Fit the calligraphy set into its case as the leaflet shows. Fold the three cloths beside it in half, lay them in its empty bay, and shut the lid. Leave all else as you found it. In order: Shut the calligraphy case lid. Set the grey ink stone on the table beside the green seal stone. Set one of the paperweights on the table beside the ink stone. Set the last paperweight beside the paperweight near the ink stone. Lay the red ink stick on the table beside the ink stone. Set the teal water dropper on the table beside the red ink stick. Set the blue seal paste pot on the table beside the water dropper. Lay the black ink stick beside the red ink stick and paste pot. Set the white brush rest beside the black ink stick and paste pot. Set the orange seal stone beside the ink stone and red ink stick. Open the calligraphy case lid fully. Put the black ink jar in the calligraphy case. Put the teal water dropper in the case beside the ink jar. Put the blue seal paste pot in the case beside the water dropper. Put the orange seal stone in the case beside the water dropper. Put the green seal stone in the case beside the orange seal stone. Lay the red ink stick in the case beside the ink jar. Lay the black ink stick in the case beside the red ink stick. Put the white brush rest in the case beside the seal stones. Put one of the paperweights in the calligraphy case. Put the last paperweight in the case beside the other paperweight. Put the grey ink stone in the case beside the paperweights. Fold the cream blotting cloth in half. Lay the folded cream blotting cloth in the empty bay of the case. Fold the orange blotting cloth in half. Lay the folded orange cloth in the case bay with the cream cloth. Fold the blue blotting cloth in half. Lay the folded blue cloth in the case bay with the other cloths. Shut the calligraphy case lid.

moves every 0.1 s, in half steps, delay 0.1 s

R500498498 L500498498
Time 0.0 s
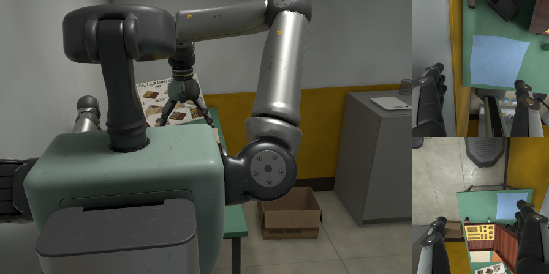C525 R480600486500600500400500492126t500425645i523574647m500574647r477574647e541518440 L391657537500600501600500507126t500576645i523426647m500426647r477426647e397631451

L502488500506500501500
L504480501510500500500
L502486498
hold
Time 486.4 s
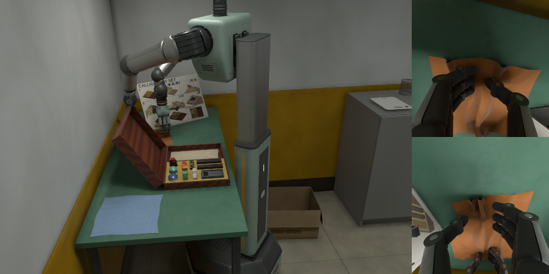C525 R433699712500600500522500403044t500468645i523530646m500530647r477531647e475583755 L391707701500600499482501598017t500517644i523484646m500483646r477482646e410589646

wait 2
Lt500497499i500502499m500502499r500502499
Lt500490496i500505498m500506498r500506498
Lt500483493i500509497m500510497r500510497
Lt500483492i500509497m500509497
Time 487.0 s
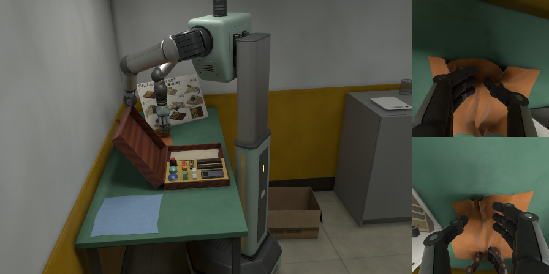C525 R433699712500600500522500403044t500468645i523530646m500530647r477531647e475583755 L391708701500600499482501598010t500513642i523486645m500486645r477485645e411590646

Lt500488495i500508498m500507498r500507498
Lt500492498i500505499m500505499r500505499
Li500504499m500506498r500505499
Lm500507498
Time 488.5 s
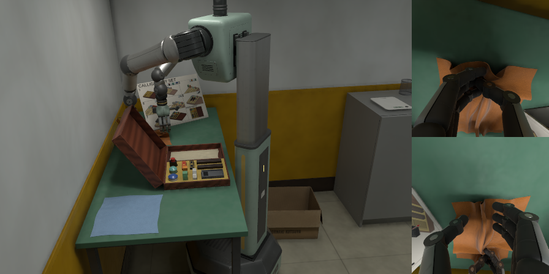C525 R433699712500600500522500403044t500468645i523530646m500530647r477531647e475583755 L391707701500600499482501598000t500500640i523501643m500489647r477498643e411590646

Lr500503499
hold
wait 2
L505498497
L505494497
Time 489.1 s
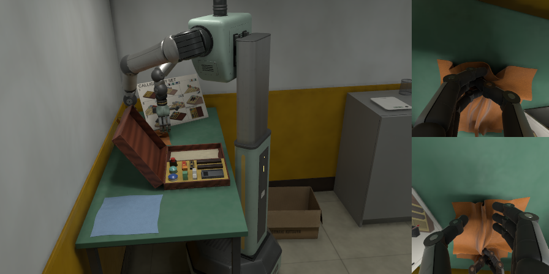C525 R433699712500600500522500403044t500468645i523530646m500530647r477531647e475583755 L391707701500600499482501598000t500500639i523502642m500490647r477500643e410589646

L503490496
L500484498i500501500
L500480500t500491496
L502478500m500514494
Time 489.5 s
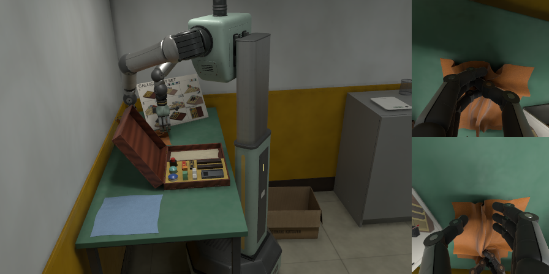C525 R433699712500600500522500403044t500468645i523530646m500530647r477531647e475583755 L391705701500600499482501598000t500499639i523503642m500489647r477501642e409588645

L502480498r500501500
L502482498i500501500m500515494r500502500
L502486498t500491495m500516494
L502488498i500501500
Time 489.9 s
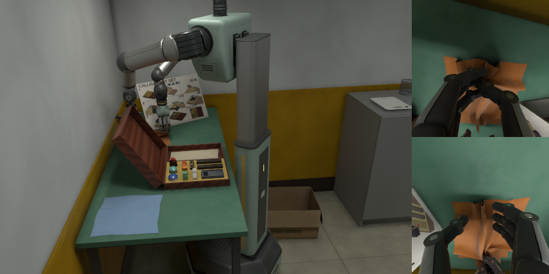C525 R433699712500600500522500403044t500468645i523530646m500530647r477531647e475583755 L391701701500600499482501598000t500498640i523504642m500489648r477502642e408585644

Li500501500m500517493
L502496498i500501500r500501500
Lt500491495
Li500501500
R500498498t500502500i500499500m500498500r500498500
R496500497t500505500i500495500m500495500r500495500
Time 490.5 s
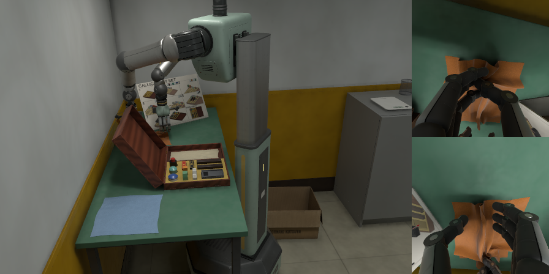C525 R433699712500600500522500403044t500468645i523530646m500530647r477530647e475583755 L391700701500600499482501598000t500497640i523505642m500489648r477503642e407585644

R493504495500502500500r500495500 Lm500518493r500501500
R489506492t500505500i500496500m500495500r500495500e490502484
R487508490500502500500t500505500i500496500m500495500r500495500e487502480 Lt500490495
R487508492500504500500t500502500i500499500m500499500r500499500 Li500501500
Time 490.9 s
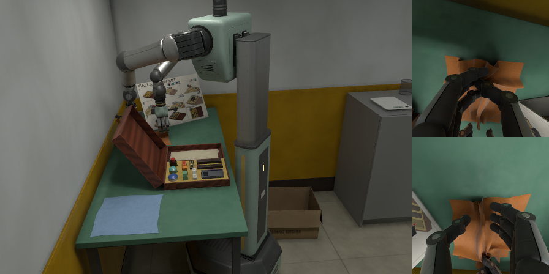C525 R431700711500600500521500402034t500473645i523526646m500525647r477525647e473583753 L391700701500600499482501598000t500497640i523505642m500489649r477504643e407584644

R489508492t500508498i500496499m500497499r500496499 Lt500490494r500501499
R491510494t500502500i500498500m500499500r500499500 Lt500490494m500519492
R495512495500502500500t500504499i500499500m500498500r500498500 Li500501500r500502499
R498514498t500507498i500497499m500496499r500496499 Lr500501500
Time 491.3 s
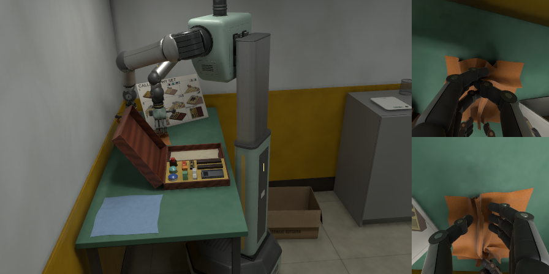C525 R428703710500600500519499402027t500478644i523523646m500522646r477522646e472585750 L391701701500600499482501598000t500496640i523506642m500488649r477505642e407584644

R500516498t500499500i500499500m500500501r500500501
R502518498t500497501i500500501m500501500r500501500 Lt500500501i500495503m500514495r500495503
R502516498 Lt500501501i500494503m500513495
R502510500m500501500 Lt500502501i500494502m500513495r500495502
